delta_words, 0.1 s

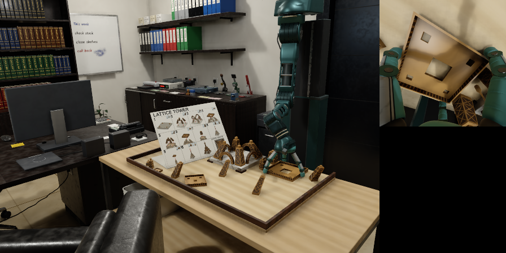R 417 569 1256, 0 100 0, -67 0 75, 148, tips 0 -92 149, 81 47 147, -81 47 147. Base. Camera 594, -1 26 96, 100 4 0

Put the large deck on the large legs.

R right 0t500500499i498499501m499500499 B500500500
